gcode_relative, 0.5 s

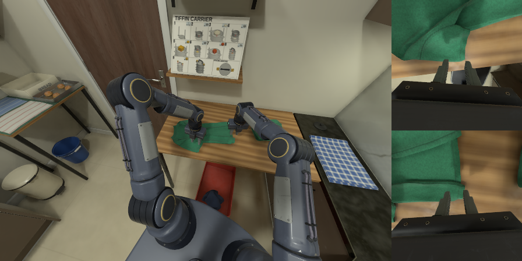R 635 83 77, 12 7 -99, 47 -88 0, 26. L 453 263 85, 2 -2 -100, 7 -100 2, 33. Base. Head 29 49. Camera 42 39 719, 58 32 -75, 48 -88 0

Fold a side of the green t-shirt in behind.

T2 G91 G1 X-5.6 Y-16.8 Z-7.0 A0.7 B1.1 C-1.2 S33.4
